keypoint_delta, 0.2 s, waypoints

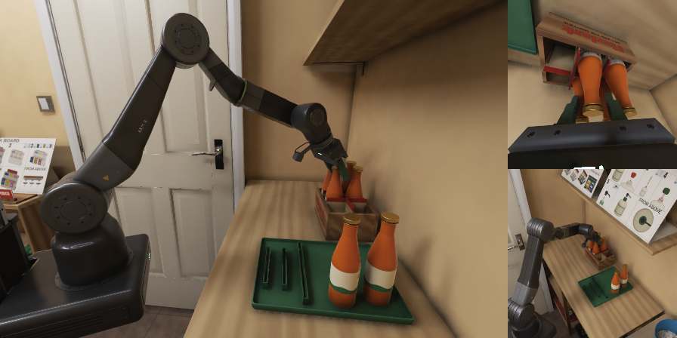R 276 236 706, 54 82 19, -33 -1 94, 48. Base. Camera 414, 0 29 96, 100 1 0

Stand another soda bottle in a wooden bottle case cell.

R500491500 B500500500
